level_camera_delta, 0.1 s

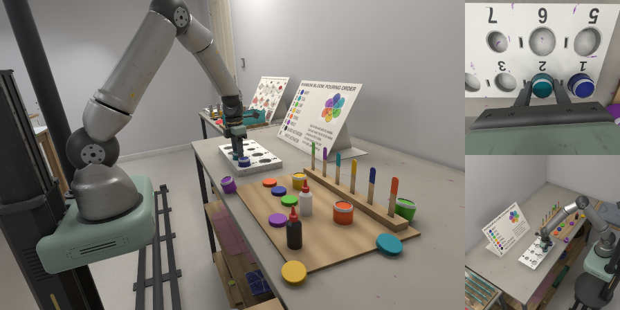R -16 339 963, 0 100 0, 35 0 -94, 43. Base. Camera 383, -4 33 94, 99 11 0

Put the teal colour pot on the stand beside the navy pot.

R500500500500500500513 B500500500
